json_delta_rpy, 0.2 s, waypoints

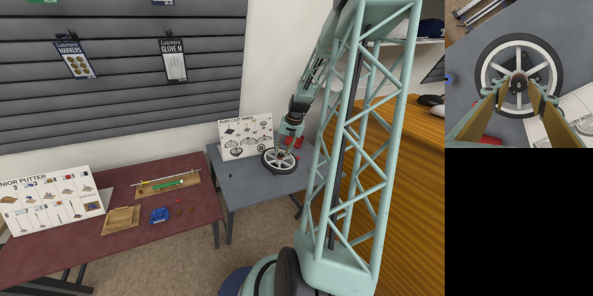R 619 -394 141, 0 0 -100, 63 78 0, 45. Camera 60 185 798, 72 -23 -66, -30 -95 0

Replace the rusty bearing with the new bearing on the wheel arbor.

{"arm": {"position": {"x": 0.3, "y": 1.1, "z": 0.0}, "rotation": {"roll": 0.0, "pitch": 0.0, "yaw": -21.0}}}
